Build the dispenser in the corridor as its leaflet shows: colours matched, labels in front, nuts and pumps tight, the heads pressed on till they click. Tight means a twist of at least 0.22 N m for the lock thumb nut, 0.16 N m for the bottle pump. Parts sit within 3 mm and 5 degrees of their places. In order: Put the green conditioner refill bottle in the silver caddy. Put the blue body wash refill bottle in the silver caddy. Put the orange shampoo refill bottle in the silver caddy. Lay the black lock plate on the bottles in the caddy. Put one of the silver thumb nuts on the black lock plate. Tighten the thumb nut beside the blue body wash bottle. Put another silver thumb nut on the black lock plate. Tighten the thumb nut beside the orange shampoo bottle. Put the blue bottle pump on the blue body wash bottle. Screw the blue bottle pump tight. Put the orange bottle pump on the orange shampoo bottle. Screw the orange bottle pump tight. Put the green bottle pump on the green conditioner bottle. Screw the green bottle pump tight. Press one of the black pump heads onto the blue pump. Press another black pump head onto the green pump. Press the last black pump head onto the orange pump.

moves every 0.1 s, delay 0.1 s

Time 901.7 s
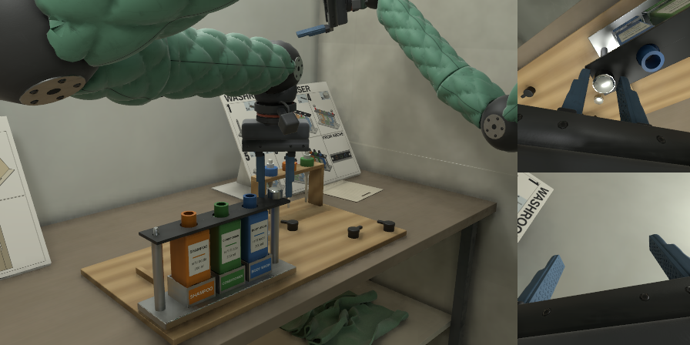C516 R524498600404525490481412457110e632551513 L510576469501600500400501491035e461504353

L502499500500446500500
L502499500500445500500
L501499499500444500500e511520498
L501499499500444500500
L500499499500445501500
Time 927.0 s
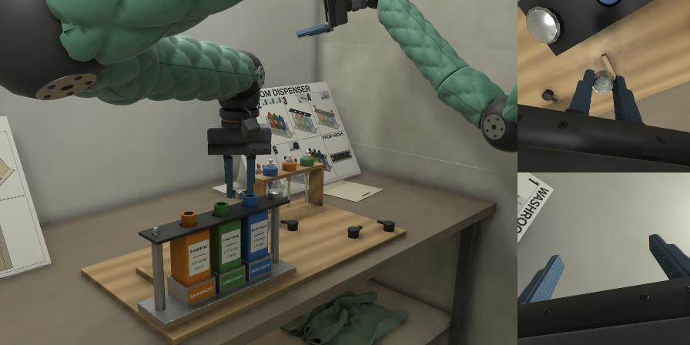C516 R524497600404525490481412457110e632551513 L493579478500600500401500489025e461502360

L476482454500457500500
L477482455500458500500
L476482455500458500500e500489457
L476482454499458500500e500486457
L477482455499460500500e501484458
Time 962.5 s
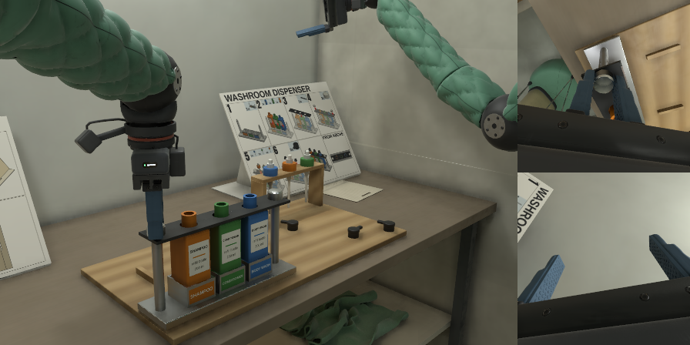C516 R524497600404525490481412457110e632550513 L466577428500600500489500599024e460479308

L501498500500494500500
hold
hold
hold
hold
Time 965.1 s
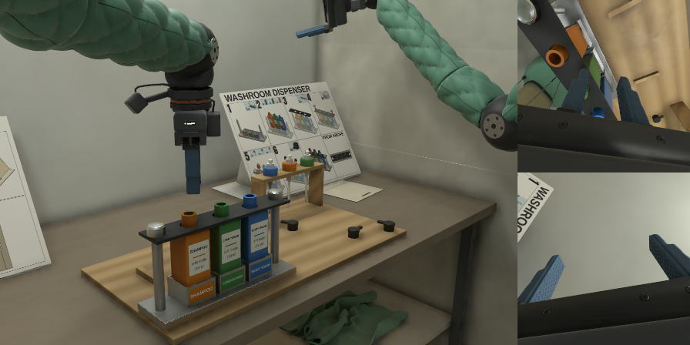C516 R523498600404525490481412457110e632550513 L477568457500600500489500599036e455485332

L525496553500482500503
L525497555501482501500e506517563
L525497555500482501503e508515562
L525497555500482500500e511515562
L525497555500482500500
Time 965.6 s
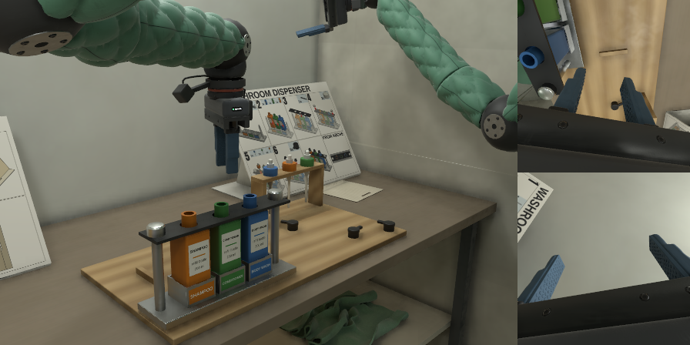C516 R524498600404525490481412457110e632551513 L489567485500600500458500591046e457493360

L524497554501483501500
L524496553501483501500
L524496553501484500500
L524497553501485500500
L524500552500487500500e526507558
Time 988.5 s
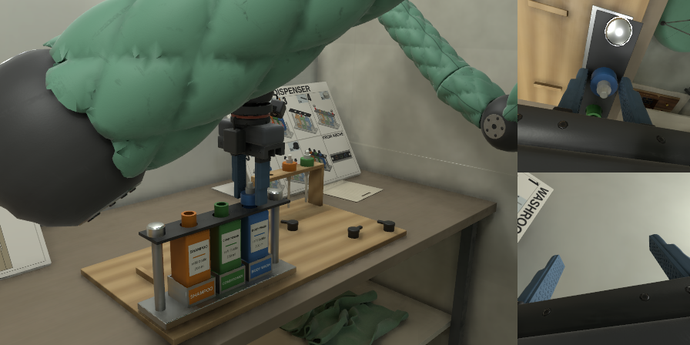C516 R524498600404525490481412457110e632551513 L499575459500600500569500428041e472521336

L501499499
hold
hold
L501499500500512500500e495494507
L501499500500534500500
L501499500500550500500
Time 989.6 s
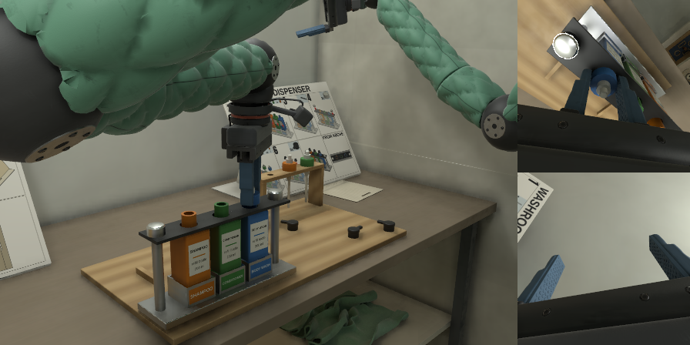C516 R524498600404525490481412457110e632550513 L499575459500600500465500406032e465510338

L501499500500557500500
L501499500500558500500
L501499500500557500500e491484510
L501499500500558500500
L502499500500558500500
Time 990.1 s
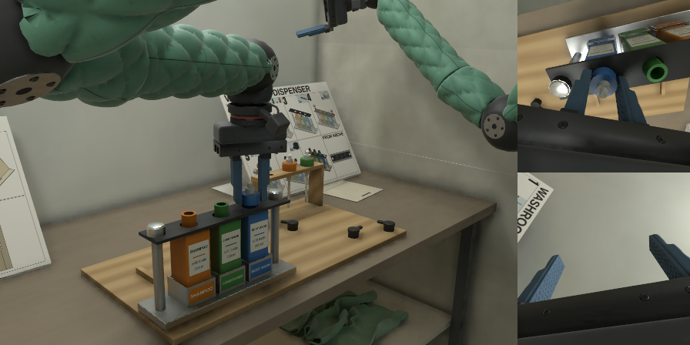C516 R524498600404525490481412457110e632551513 L499575459500600500402500480032e460501340

L502499500500557500500
L501499500501558500500e493484510
L501499500501557499500
L501499500500557499500
L502499500500558500500
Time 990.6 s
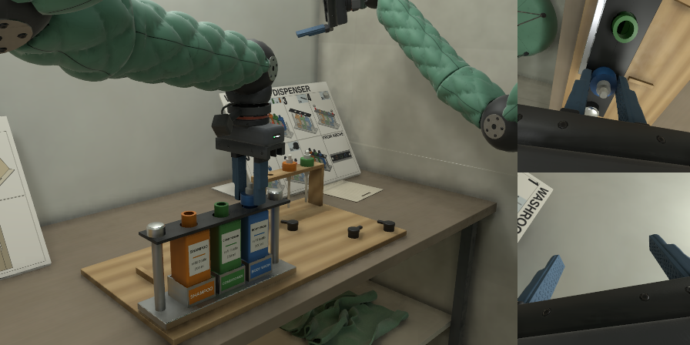C516 R524497600404525490481412457110e632551513 L499575459501600500430501572032e457492343

L502499500500559500500e494485511
L502499500501557500500
L501499500500549500500
L502499500500534500500
L502499500500523500500
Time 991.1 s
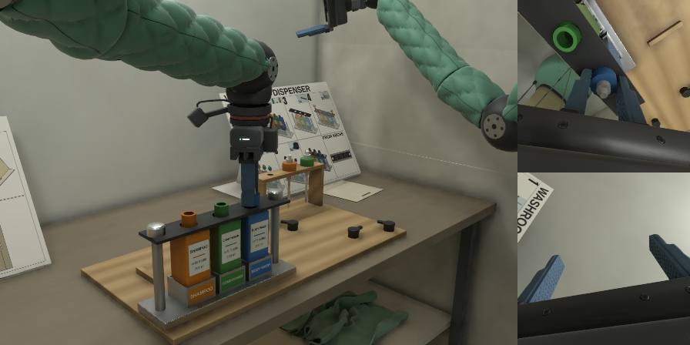C516 R524498600404525490481412457110e632551513 L499575459500600499517501598032e454485346

L502499500501519500500
L501499500501518499500
L501499500500518499500e498495507
L502499500500518500500
L502499500500518500500
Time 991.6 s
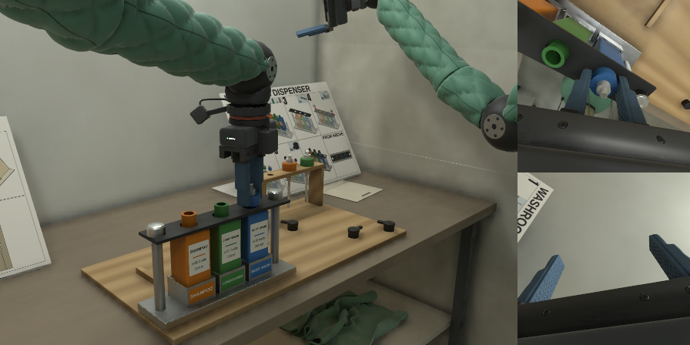C516 R524497600404525490481412457110e632551513 L499575459501600499549500587032e453483347

L502499500500519500500
L502499500501519500500
L502499500501516500500
L501498500500500500500
hold
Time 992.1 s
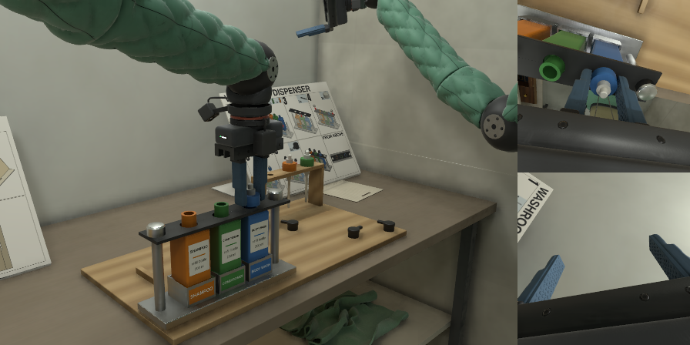C516 R524497600404525490481412457110e632551513 L499575459500600499572500570032e453481348

hold
L502499499
hold
hold
L501498500500506500500
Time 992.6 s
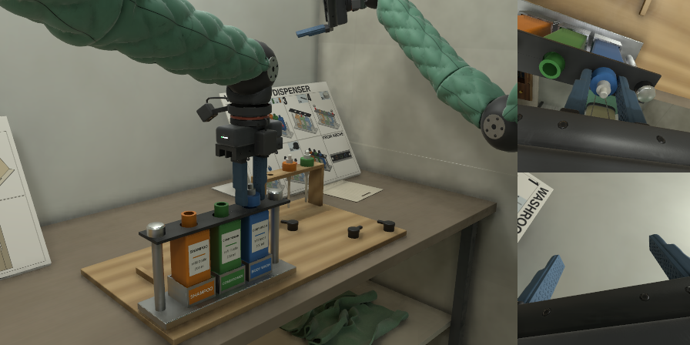C516 R524498600404525490481412457110e632551513 L499575459500600499567500574032e453481348

L501498500500511500500
L501498500500509500500
hold
hold
L502499500500501500514
L502497500500501500510
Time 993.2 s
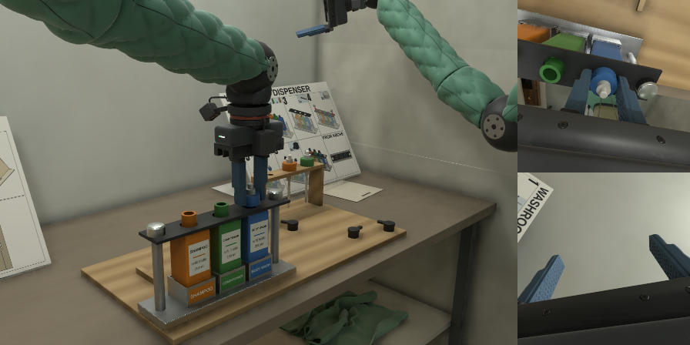C516 R524498600404525490481412457110e632551513 L499575459500600499574500567032e453480348

L502486501500499500500
L502475505500495500500
L506469520500488500500
L511472536500481500500
L515482549500475500500e504506552
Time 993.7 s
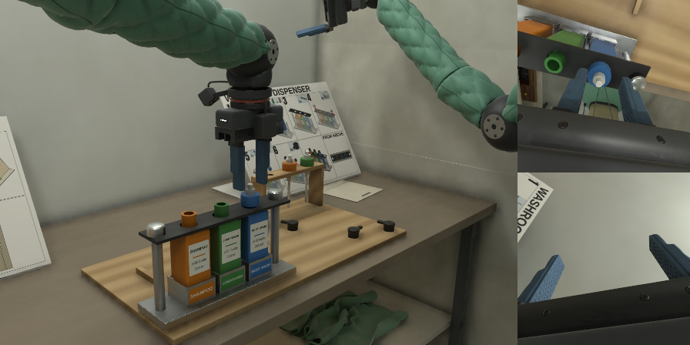C516 R524497600404525490481412457110e632551513 L500567462501600499568500573042e452478350

L516494555500472500500
L517499558500469501503
L517501557500467501500
L516501556500466501500
L516501556501465500500e520517556
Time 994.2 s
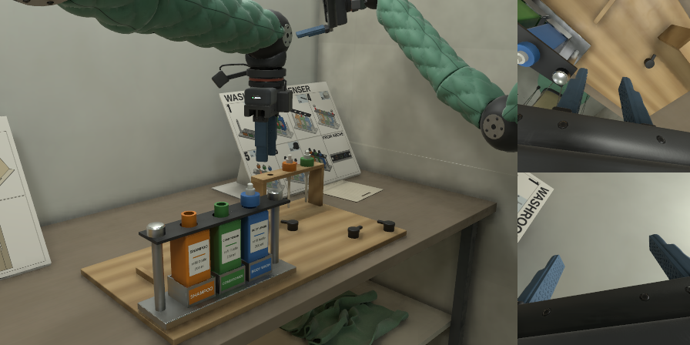C516 R524498600404525490481412457110e632551513 L506563490500600499524501597045e456484377

L516500555501466501500
L516501556501466501500
L516502557501468500500
L515503556501470500503
L515504555500473501500
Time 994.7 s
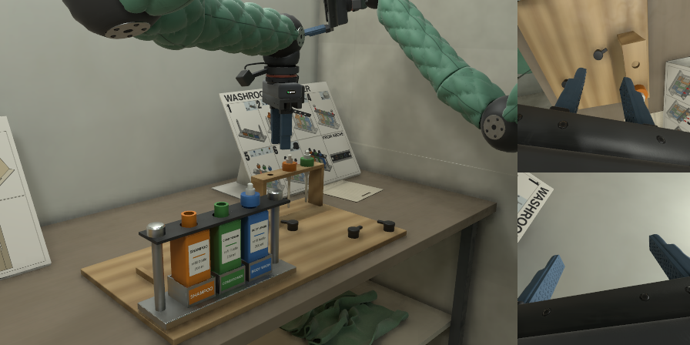C516 R524498600404525490481412457110e632551513 L514565519501600500465501594045e467492403

L513508549500476501500e533510549
L510514534501483501500e527510535
L504519515501490501500e518512518
L500515502501496500500e511510508
hold
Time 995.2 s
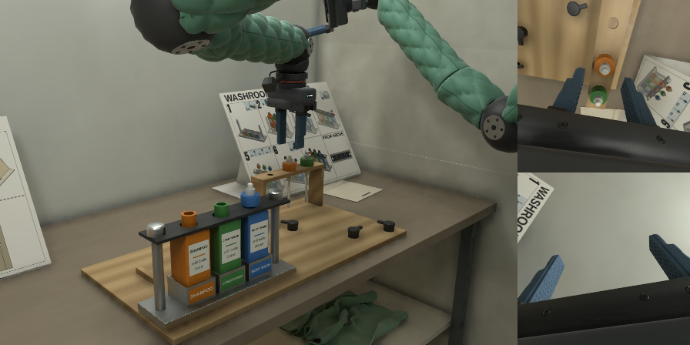C516 R524498600404525490481412457110e632551513 L520571541500600499434501575048e479497422

hold
hold
hold
hold
hold
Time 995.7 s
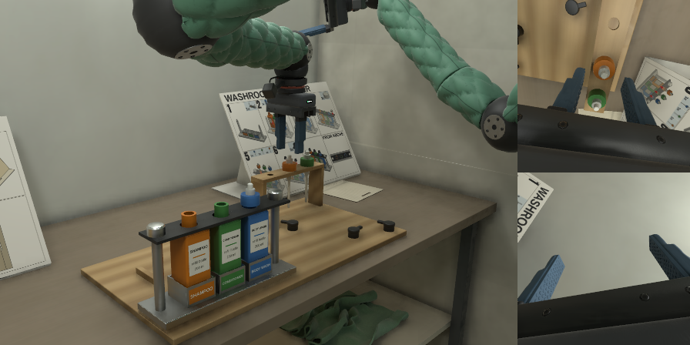C516 R524498600404525490481412457110e632551513 L520573541500600500433500575048e480498422

L499498499
hold
L499498498
hold
hold
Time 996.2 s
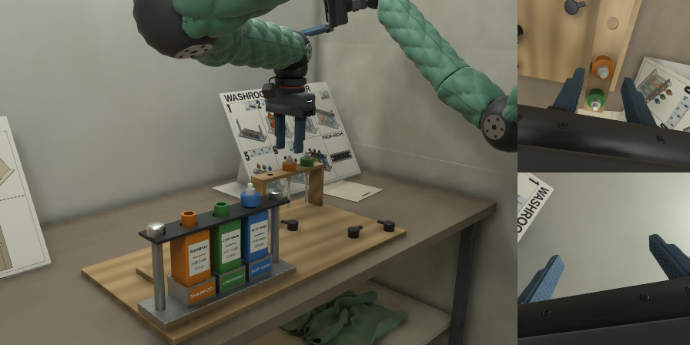C516 R524498600404525490481412457110e632551513 L519573541500600500433500575048e480498422

L501507498
L501515498
L501518498
L500516498
L500515498
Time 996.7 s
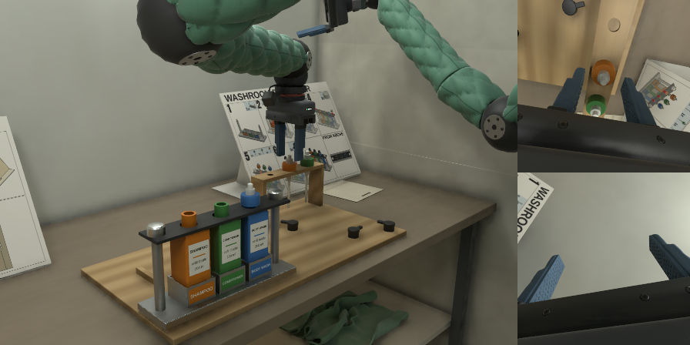C516 R524498600404525490481412457110e632551513 L520578541500600500433500575048e481500422

L500513498500500500460
L500506498501500500460
L500502498501500500460
L500499498500500500468
L500497498
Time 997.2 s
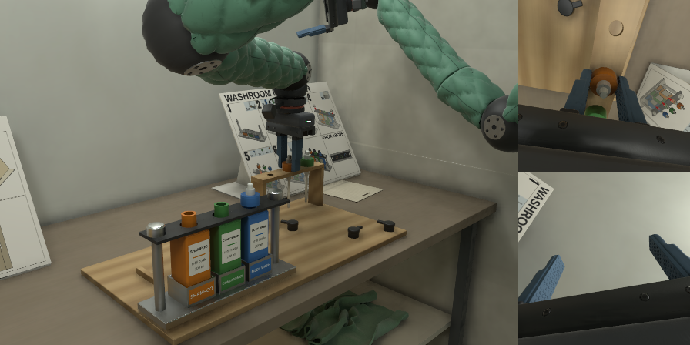C516 R524498600404525490481412457110e632551513 L519584541500600500433500575032e482503421

L500489499
L500478499
L500465499
L500457498e494481506
L501452499
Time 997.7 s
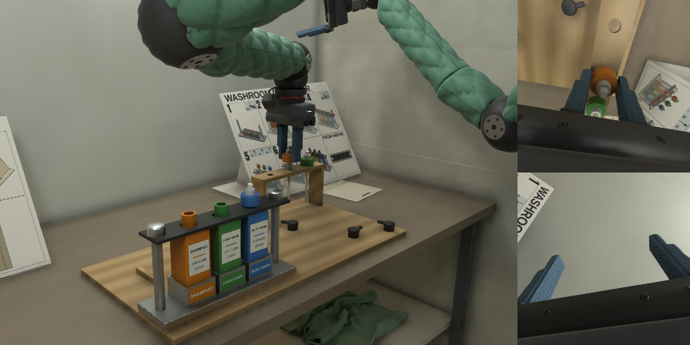C516 R524498600404525490481412457110e632551513 L519576541500600500433500575032e481500421

L499453496500498500500
L494459484500487500500
L487468469500475500500
L481477455500465500500e480501465
L479486449500461499500e480506458
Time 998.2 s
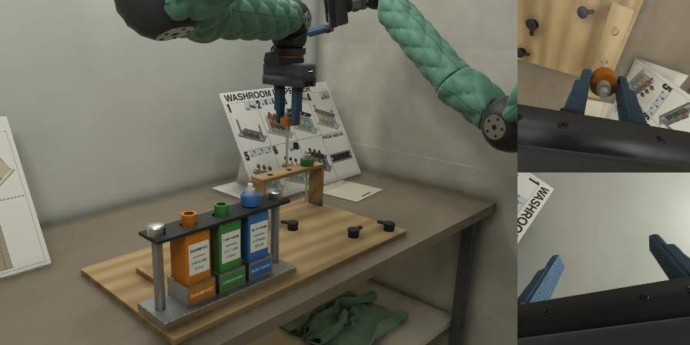C516 R524498600404525490481412457110e632551513 L517555535500600500422499562032e473492415

L479491449499458499500e483509457
L480493450499457500500
L481493453499456500500
L481493455500456500500
L481494455500456500500
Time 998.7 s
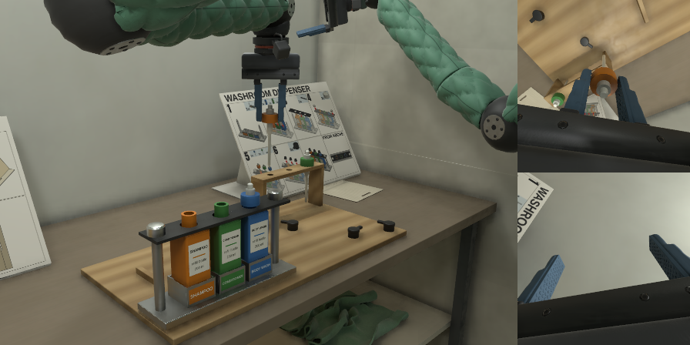C516 R524498600404525490481412457110e632551513 L507550510500600500400500493032e464496391

L482493457500456500500e493507459
L483493458499456499500e495506462
L483493458499456499500e496506461
L483494457499456500500e498507461
L483493458500456500500e498504459
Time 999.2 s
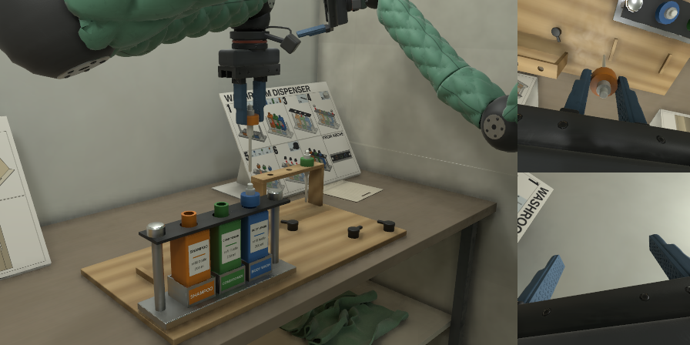C516 R524498600404525490481412457110e632551513 L497547488500600500435500424032e460499367

L483492457500456500500
L482493455500455500500
L482493455499456500500
L481492454499456500500
L481491452500456500500e502493453
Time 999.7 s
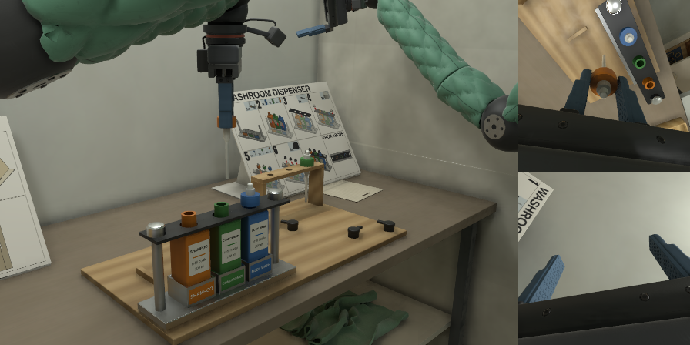C516 R524497600404525490481412457110e632551513 L488544466500600500507500400032e460500343

L480492449500457500500e503489450
L480495449500461500500e505487450
L481500453499466500500e506488456
L488510468499475500500
L495516485500486500500
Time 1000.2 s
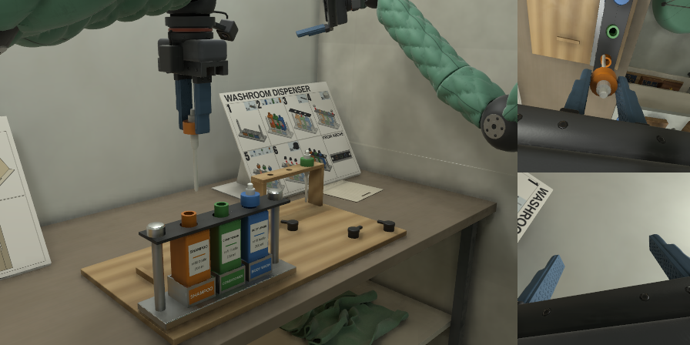C516 R524497599404525490481412457110e632551513 L477542441500600500570500429032e462494316

L500513497500494501500
hold
hold
hold
L502498499
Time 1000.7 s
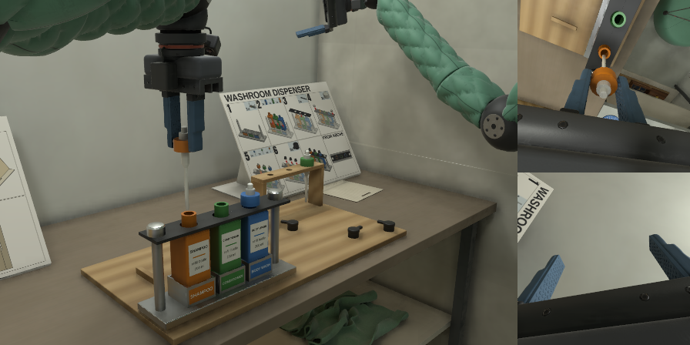C516 R524498600404525490481412457110e632551513 L476547437500600500579500439032e464494311

hold
hold
L503498501
hold
hold
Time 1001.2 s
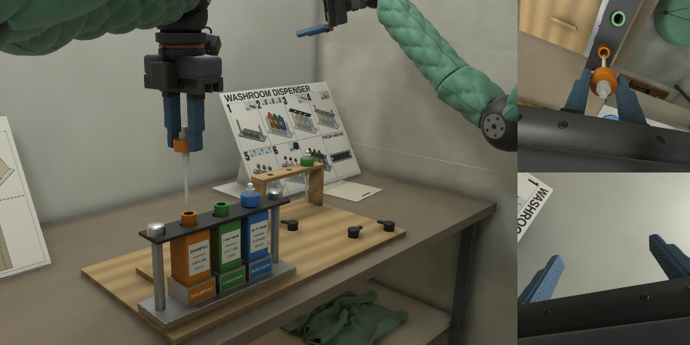C516 R524497599404525490481412457110e632551513 L476547437500600500579500439032e464494311

hold
hold
L502507500
L502517501
L502529500
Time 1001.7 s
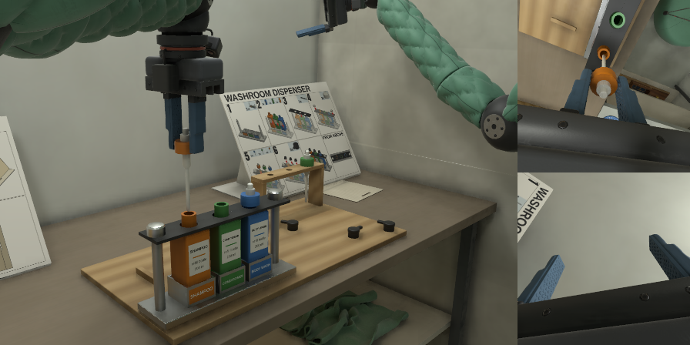C516 R524497600404525490481412457110e632551513 L476549438500600500579500439032e464495311

L501536500500500500500
L501541500
L502539500
L502529500e504512507
L502519500e502507506
